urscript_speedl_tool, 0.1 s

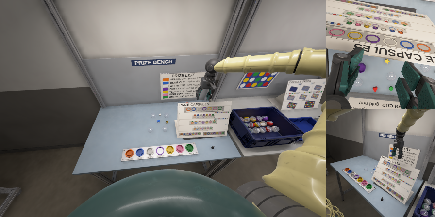R 295 515 629, -1 100 -1, -100 0 8, 65. Base. Camera 827, 0 71 70, 100 0 0

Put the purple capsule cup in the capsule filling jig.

speedl(in_tool([-0.209, -0.056, 0.159, 0.00, 0.00, 0.00]), a=5)
rq_move(106)
set_base([0.000, 0.000, 0.00])
